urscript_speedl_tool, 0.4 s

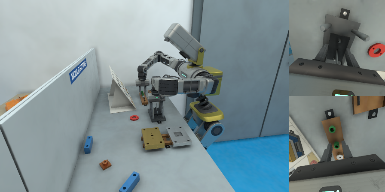R -28 527 1341, 0 100 0, 99 0 14, 31. L 67 527 1017, 0 100 1, -99 0 -13, 54. Base. Camera 568, -1 38 92, 100 3 0

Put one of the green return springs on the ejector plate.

speedl(in_tool([0.000, 0.000, 0.000, 0.01, 0.00, 0.00]), a=5) # right
rq_move(255) # right
speedl(in_tool([0.000, 0.000, 0.030, 0.00, 0.00, 0.00]), a=5) # left
rq_move(154) # left
set_base([0.000, 0.000, 0.000])
